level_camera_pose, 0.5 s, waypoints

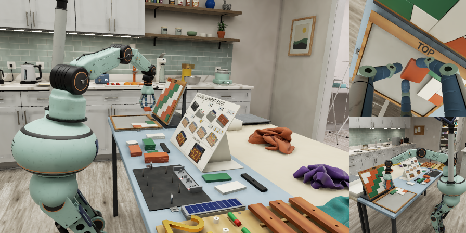R -183 318 1786, -5 99 15, 31 16 -94, 38, tips 0 -20 143, 28 10 145, -29 11 145. Base. Camera 1232, 1 21 98, 100 -3 0
R454580697495599515531516406038t500500500i500500500m500500500 B500500500

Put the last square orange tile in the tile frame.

R454586696496599513530513406023i485498495m515497495
